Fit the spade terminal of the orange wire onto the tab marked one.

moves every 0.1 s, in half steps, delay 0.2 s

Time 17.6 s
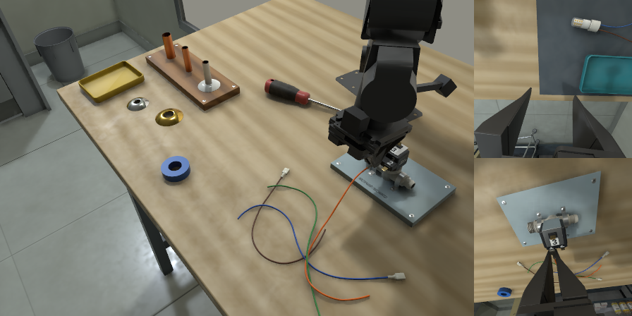C544 R546617365487599492558501418008 L557607257501600501546501411075

R471492465485504509500
R470490459483502510500
R480492472487500507500
R493496485494500501500
R501496494498500498500
R504498500500498496500
R502498502
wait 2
R502498502500500498510
R500496502500500500506
R498480500
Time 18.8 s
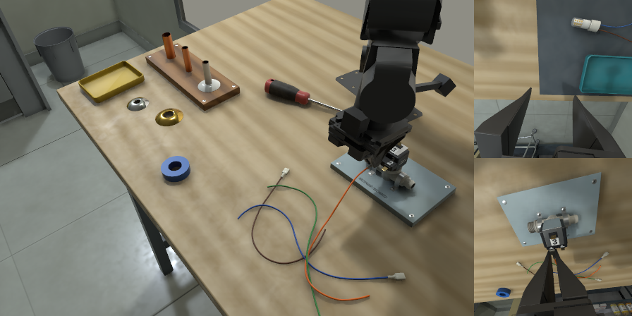C544 R545616364486599491558500418008 L557607257501600501546501411075

R492458495498500500540
R487440487498500500540
R482432482500500500540
R478432482502500498537
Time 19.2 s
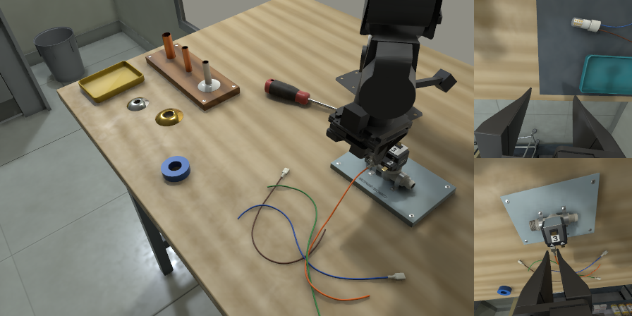C544 R544612364486599491558501418027 L557607257501600501546501411075

R477436484
R479450486
R485464489
R493482493
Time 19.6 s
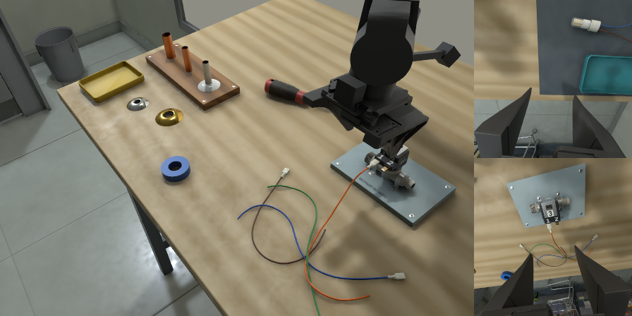C544 R540599360486599491557501418075 L557607257501600501546501411075

R496492498
hold
hold
hold
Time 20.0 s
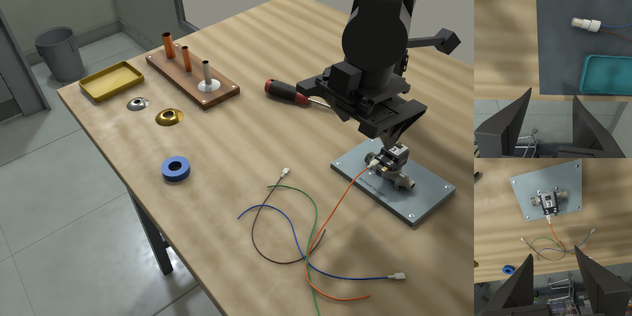C544 R538595359486599492557501418075 L557607257501600501546501411075

hold
hold
hold
hold
